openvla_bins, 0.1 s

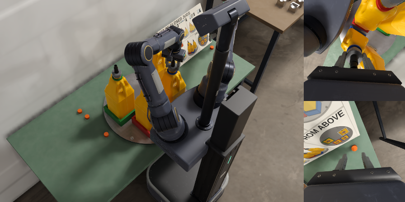R 427 -432 2199, 0 58 81, 93 -30 22, 46. L 108 -182 1668, 0 58 81, -93 -29 21, 49. Base. Camera 1620, 0 -58 -81

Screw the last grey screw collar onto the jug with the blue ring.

128 128 128 128 128 128 106 128 128 127 128 125 123 143 128 128 128
